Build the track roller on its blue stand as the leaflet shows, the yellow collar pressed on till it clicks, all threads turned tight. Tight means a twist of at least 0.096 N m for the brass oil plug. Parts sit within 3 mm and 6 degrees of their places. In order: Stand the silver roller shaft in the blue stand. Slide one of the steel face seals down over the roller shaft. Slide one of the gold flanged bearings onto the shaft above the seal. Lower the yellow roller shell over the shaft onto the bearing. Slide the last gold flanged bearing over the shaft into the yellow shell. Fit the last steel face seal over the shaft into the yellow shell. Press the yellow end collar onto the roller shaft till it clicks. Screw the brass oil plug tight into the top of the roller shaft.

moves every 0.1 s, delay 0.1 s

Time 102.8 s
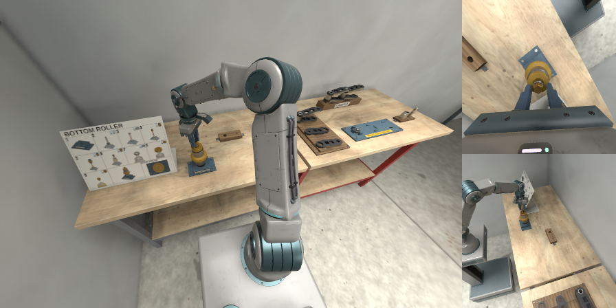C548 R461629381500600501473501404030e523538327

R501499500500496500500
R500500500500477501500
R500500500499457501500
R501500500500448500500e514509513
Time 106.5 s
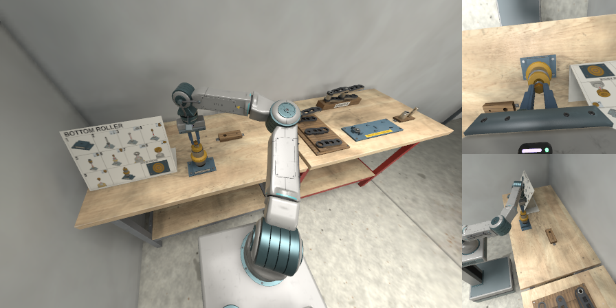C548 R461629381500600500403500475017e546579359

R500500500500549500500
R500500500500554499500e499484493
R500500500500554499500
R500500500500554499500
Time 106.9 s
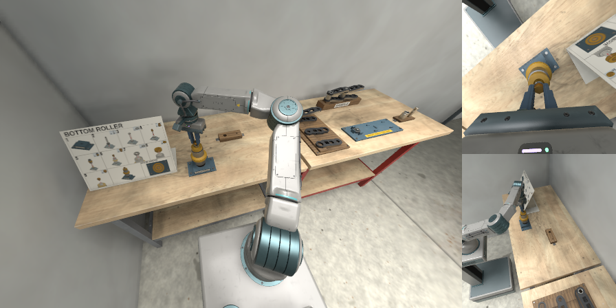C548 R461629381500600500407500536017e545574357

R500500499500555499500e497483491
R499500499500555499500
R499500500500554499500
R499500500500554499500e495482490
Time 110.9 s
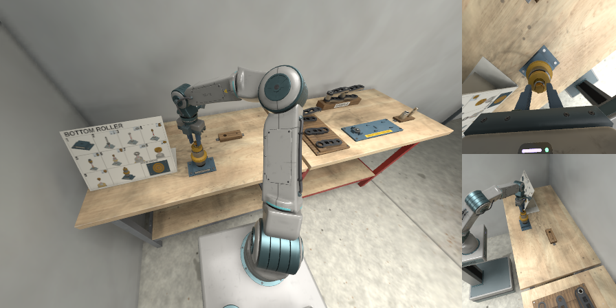C548 R461629381500600500595500469030e533545337

R501500500500446500500e513517515
R501500500500445500500
R500500500500445501500
R500500500500446501500
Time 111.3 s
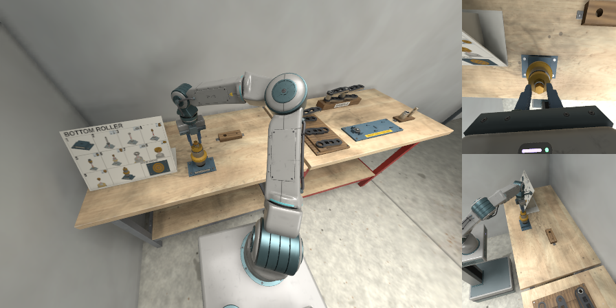C548 R461629381500600500588500547030e538552344

R500500500500446501500
R500500500500446501500
R500500500500446501500
R501500500500445500500e507521513
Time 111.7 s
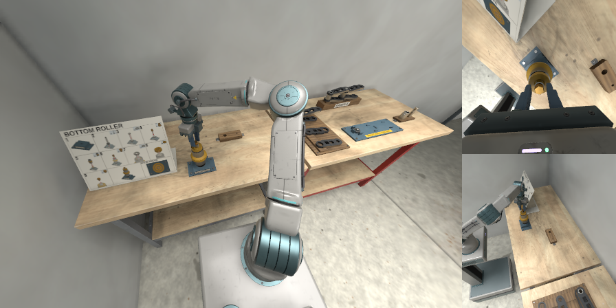C548 R461629381500600500518500598030e543561350

R501500500500445500500
R500500500500446500500
R500500500500446500500
R500500500499446500500
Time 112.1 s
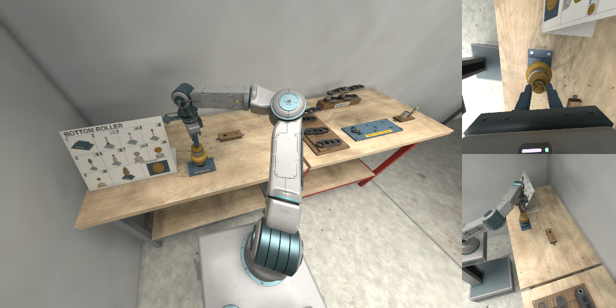C548 R461629381500600501441500581030e545569355

R500500500499446501500e502520510
R500500500500445501500
R500500500500445500500
R500500500500446500500
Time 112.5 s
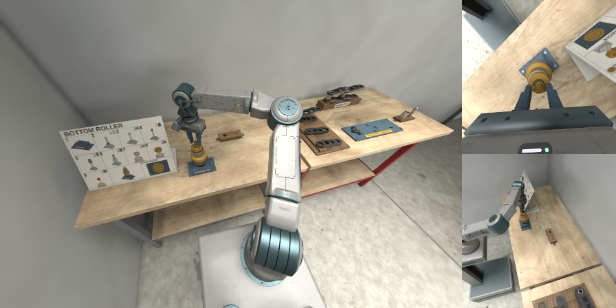C548 R461629381500600500403500523030e546575358

R500500500500458500500e500514506
R501500500500479500500
R500500500500494500500
hold
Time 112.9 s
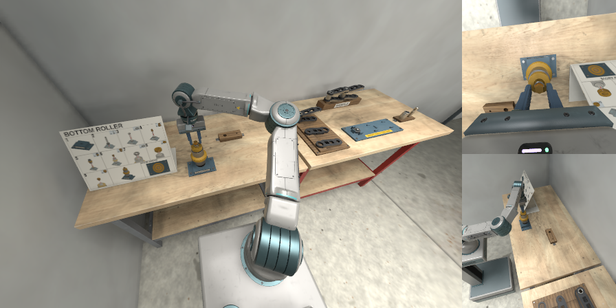C548 R461629381500600500403500475030e545580360

hold
R500500500500501500483
hold
R500500500500500500500
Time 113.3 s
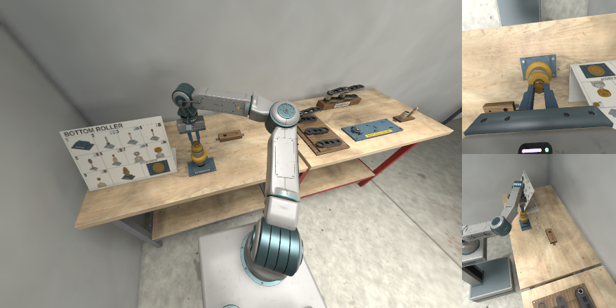C548 R461629381500600500403500475017e545580360

hold
R500500500500504500500
R500500500500522500500
R500500500500542500500
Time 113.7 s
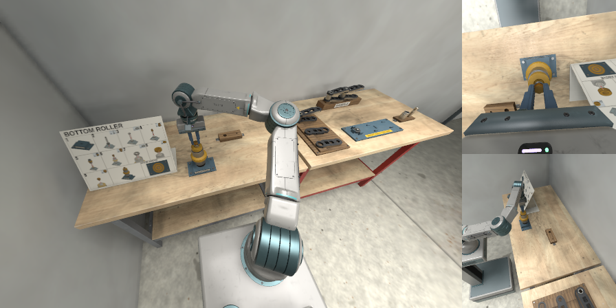C548 R461629381500600500402500481017e545580360

R500500500500552500500e500485494
R500500500500554499500
R500500499500555499500e498484492
R500500499500555499500
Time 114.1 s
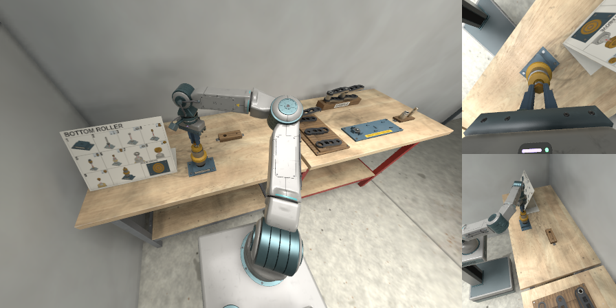C548 R461629381500600500416500554017e545574357

R499500499500554499500
R499500499500554499500e496483491
R499500500500555499500
R499500500500555500500
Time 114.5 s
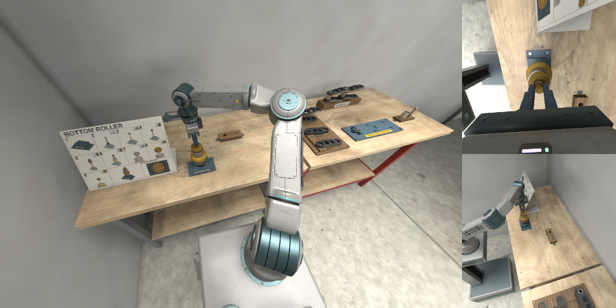C548 R461629381500600500491500600017e543565352

R499500500500554499500
R499501500500554499500e493483489
R499501500501555499500
R499501500501555499500
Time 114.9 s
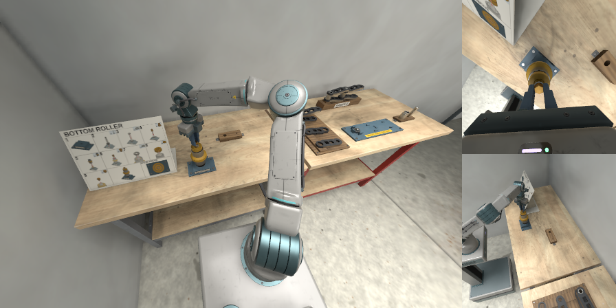C548 R461629381500600500557500582017e541558348

R499501500500554499500e491484488
R499501500500554500500
R499501500500554500500
R499501500500555499500
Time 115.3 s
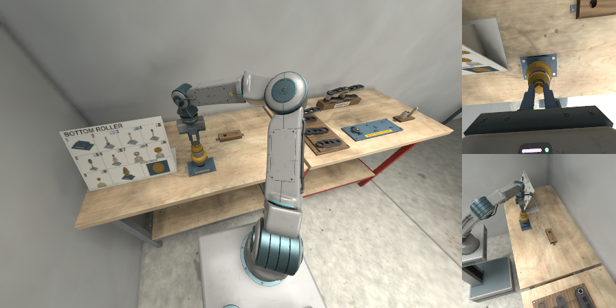C548 R461629381500600500600500506017e536549341

R499501500500555499500
R499501499500554499500e488488488
R499501499500554499500
R499501499500554499500
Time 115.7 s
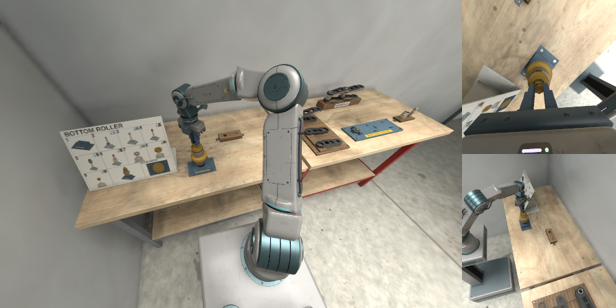C548 R461629381500600500579501439017e532545336

R499501499500554499500
R499502499499554499500
R499502499499554499500
R499502499500551499500e489495492
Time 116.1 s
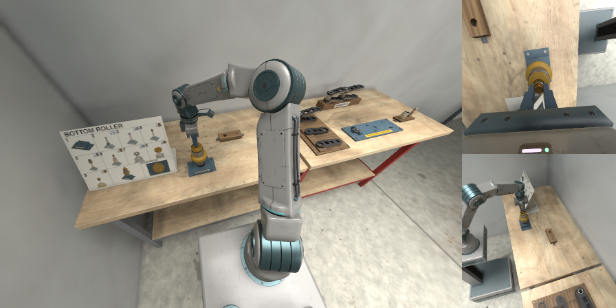C548 R461629381500600500511500401017e527540331

R499502499500532499500
R499501499499512500500
hold
hold
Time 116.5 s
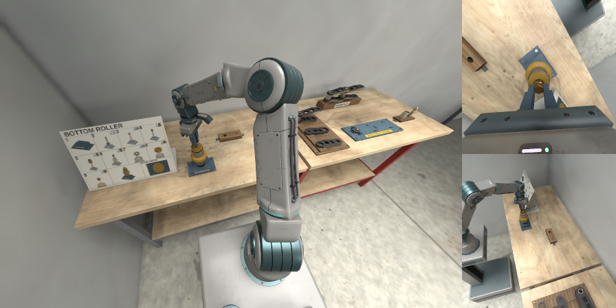C548 R461629381500600501472500404017e524538328

R499501499500499500513
hold
hold
hold
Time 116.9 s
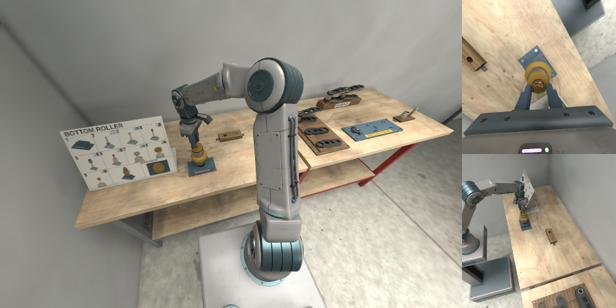C548 R461629381500600501472501404030e524538328

R500500500499496500500
R500500500500477500500
R500500500500457500500
R501500500500448501500
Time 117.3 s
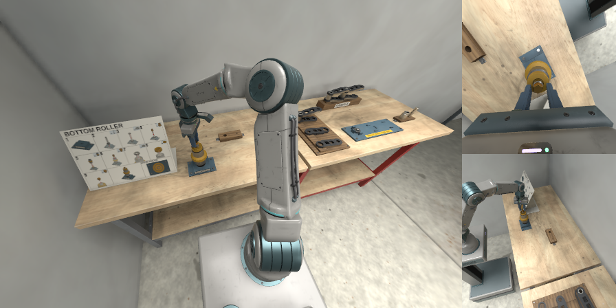C548 R461629381500600501495501400030e525539329

R501500500500446501500
R501500500500445501500
R500500500500445500500
R500500500500446500500e514514515
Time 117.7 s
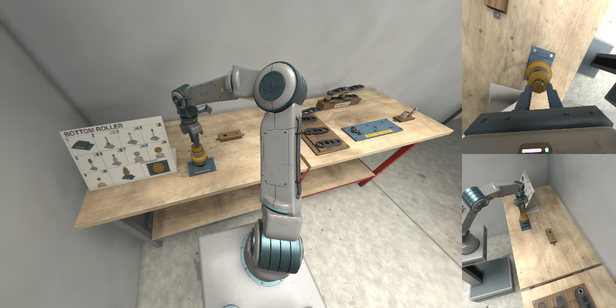C548 R461629381500600500568500427030e530542334

R500500500500446501500
R501500501500446501500
R500500500500446501500
R499500500500446501500
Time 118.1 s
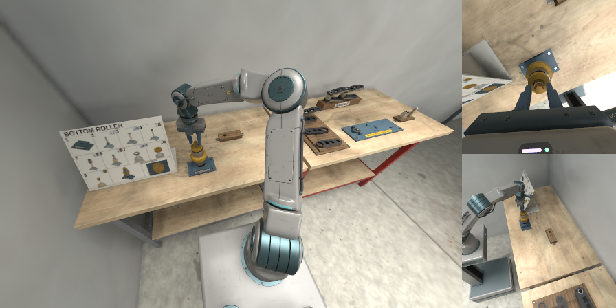C548 R461629381500600500600500498030e535548340

R500500500500445500500
R501500500500445500500
R501500500500446501500e510520515
R500500500500446501500
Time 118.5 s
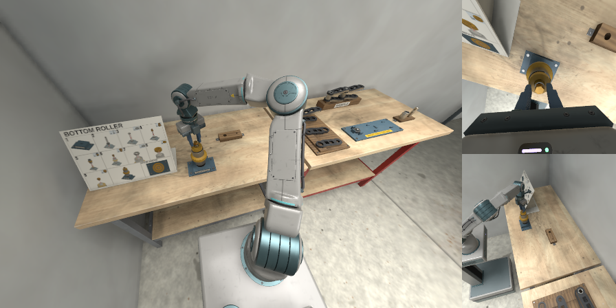C548 R461629381500600500570500571030e540555346

R500500500500446500500
R500500500500446500500
R500500500499445500500
R501500500499445501500e504521513
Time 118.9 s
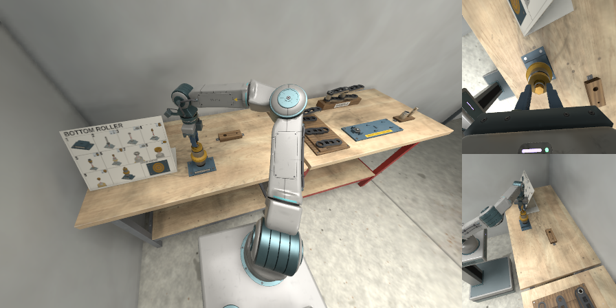C548 R461629381500600501498499600030e543563351

R500500500500446501500
R500500500500446501500
R500500500500445500500
R500500500500445500500e501519509
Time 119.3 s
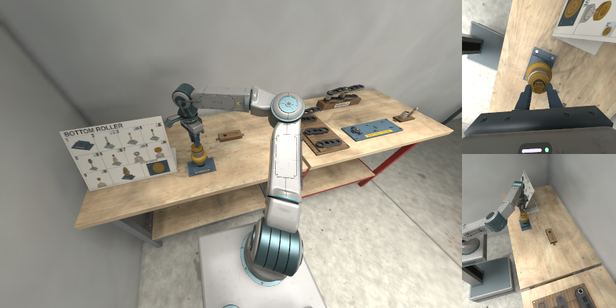C548 R461629381500600500426500568030e545571356

R500500500500446500500
R500500500500446501500
R500500500500449501500
R501500500500468500500
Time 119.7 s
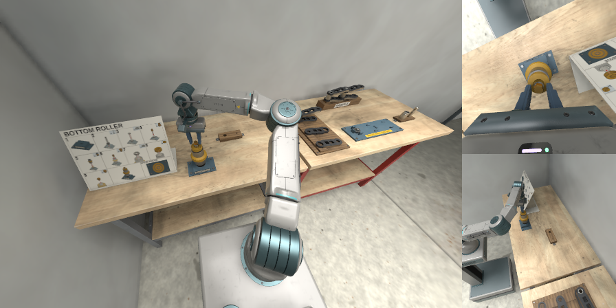C548 R461629381499600500400499494030e546578359

R500500500500488499500
hold
hold
hold
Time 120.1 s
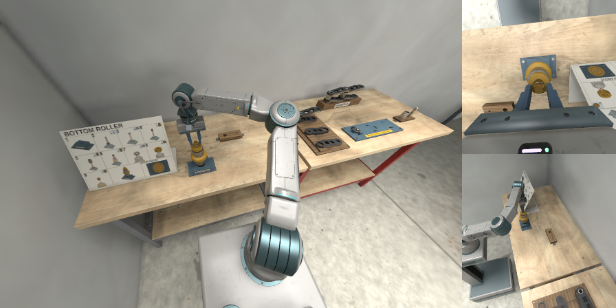C548 R461629381500600500403500475030e545580360

R500499500500500500483
hold
R500500500
Re501505502
R500500500500513500500
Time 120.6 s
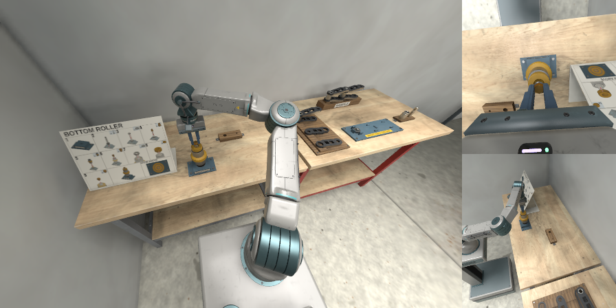C548 R461629381500600500403500475017e545580360

R500500500500534500500
R500500499500549500500
R500500499500554500500e500485493
R500501499500554499500
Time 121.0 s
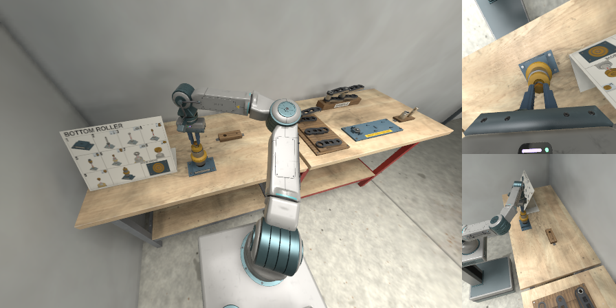C548 R461629381500600500401500517017e545577358

R500501499500554499500
R500501499500554499500e498483492
R499501500500555499500
R499501500500555499500
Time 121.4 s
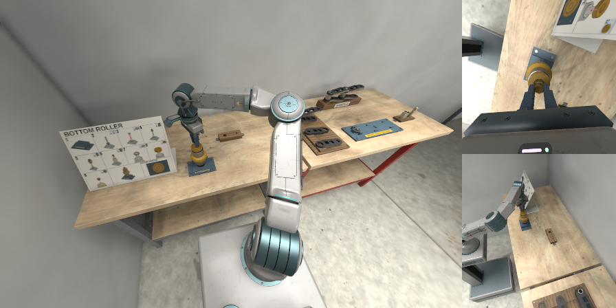C548 R461629381500600500444500583017e545570355

R499501499500554499500e495482490
R499501500500554499500
R499501500500554499500
R499501500501555499500e493483488
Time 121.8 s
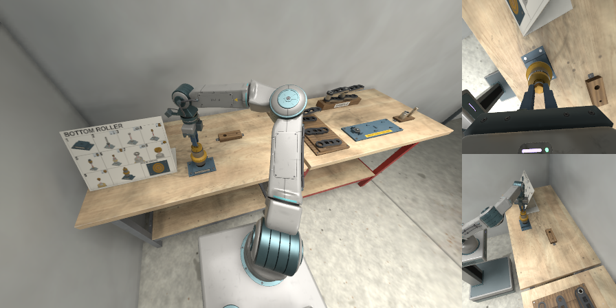C548 R461629381500600500520500598017e543562351

R499501500501555499500
R499501500500554500500
R499501500500554500500
R499501500500555499500
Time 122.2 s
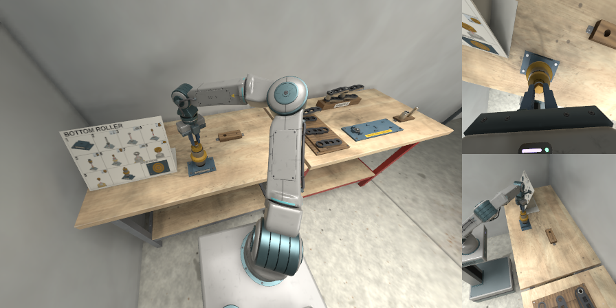C548 R461629381500600500585500553017e539554345

R499501500500555499500e489485488
R499501500500554499500
R499502500500554499500
R499502500500554499500
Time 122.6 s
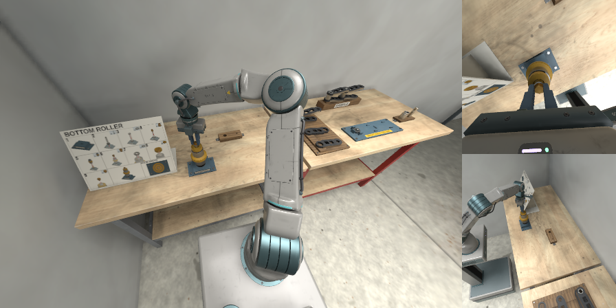C548 R461629381500600500594500466017e533546338

R499502500500554499500
R499502499500554499500
R499502499500555499500e488492489
R499502499500555499500
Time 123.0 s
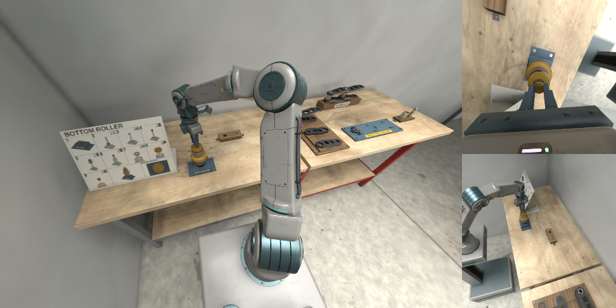C548 R461629381500600501550501413017e529542333

R499502499499554499500
R499502499499542499500
R499502499499521499500
hold
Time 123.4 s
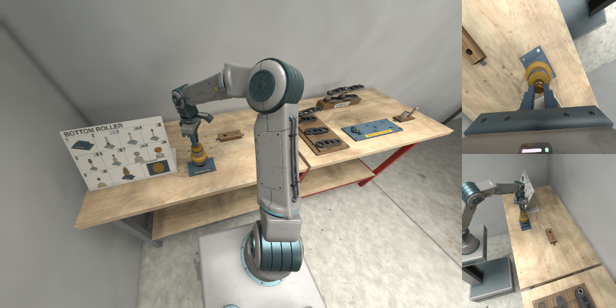C548 R461629381500600501478501403017e524538329

R499502499500500500500
hold
hold
R499502499499499500513
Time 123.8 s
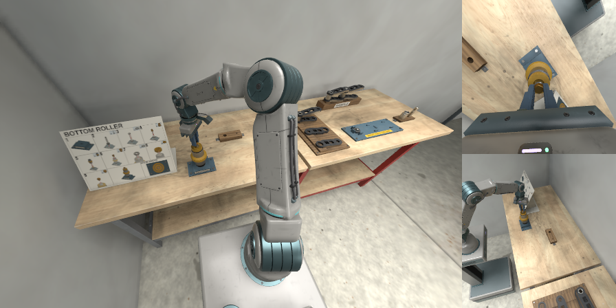C548 R461629381500600501472501404017e524538328

hold
hold
hold
R500499500500487500500
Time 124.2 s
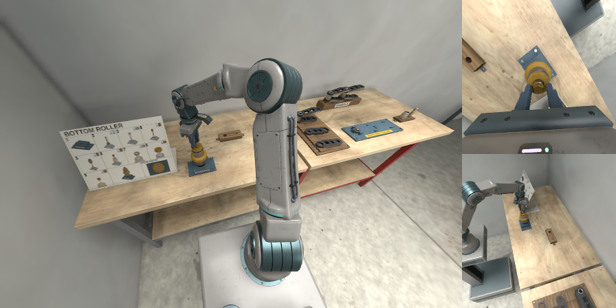C548 R461630381500600500472500404030e524538329

R500500500500466501500
R501500500500451501500
R501500500500446501500
R500500500500446501500e515511514
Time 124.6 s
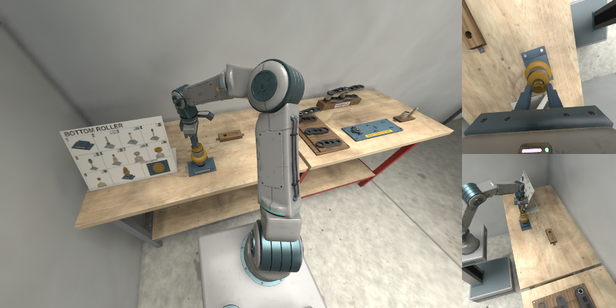C548 R461630381500600500515500401030e526540331

R500500500500446501500
R501500501500446500500
R500500500501445501500
R500500500500445501500
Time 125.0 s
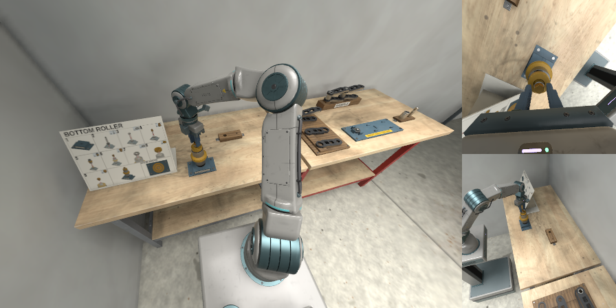C548 R461629381500600500581500442030e532545337

R501500500500446501500e513516515
R500500500500446501500
R500500500500446500500
R500499500500446500500
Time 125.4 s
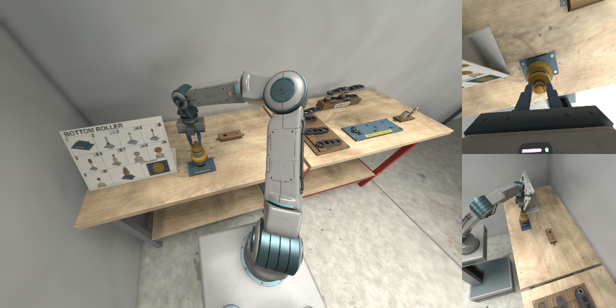C548 R461630381500600500598500518030e538551342

R500500500500446501500
R501500500500445501500e511520515
R501500500500445500500
R500500501500446500500
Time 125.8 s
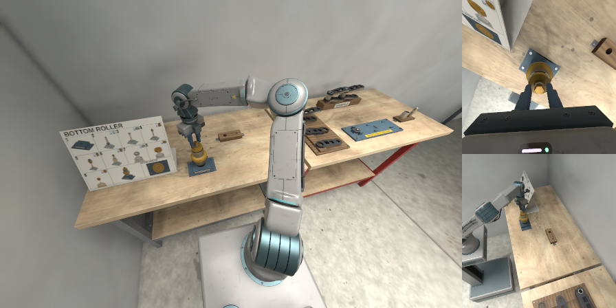C548 R461630381500600500555500584030e542558348

R500500500500446501500
R500500500499446501500
R501500500499446500500e504521511
R500500500500445500500
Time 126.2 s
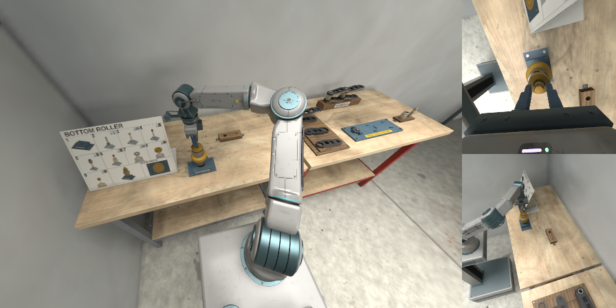C548 R461630381500600500478500598030e544566353

R500500500500445501500
R500500500500446501500
R500500500500446500500e501518509
R500500499500445500500
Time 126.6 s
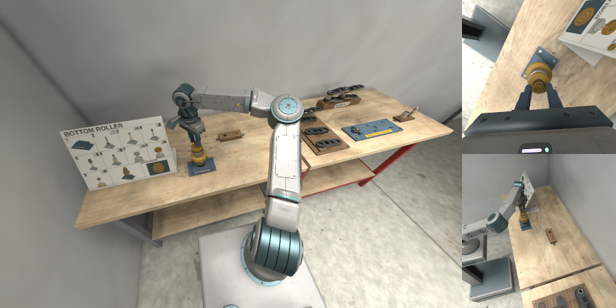C548 R461629381500600500414499552030e545574357

R500500500500445500500
R500500500500458500500
R500500500500479500500
hold
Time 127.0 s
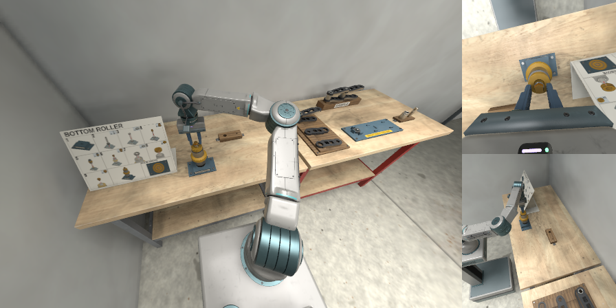C548 R461630381500600500403500477030e546581360

hold
R500500500500501500483
hold
R500500500500500500500
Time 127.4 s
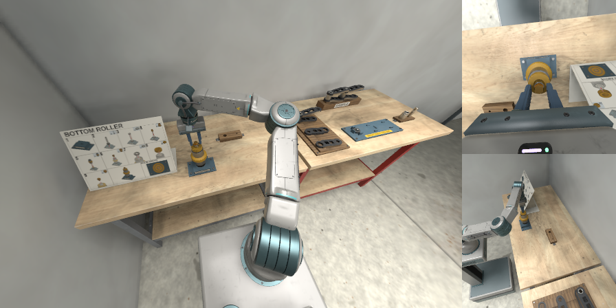C548 R461630381500600500403500475022e546581360

hold
R500500500500504500500
R500500500500522500500e500496498
R500500500500542500500
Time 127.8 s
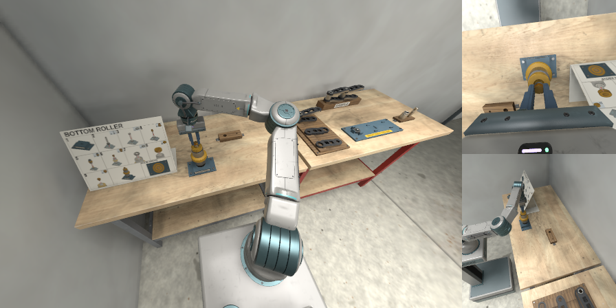C548 R461630381500600500403500477017e545580360

R500500500500552500500e500487494
R500500500500554499500
R500500500500555499500
R500500500500555499500e498483492
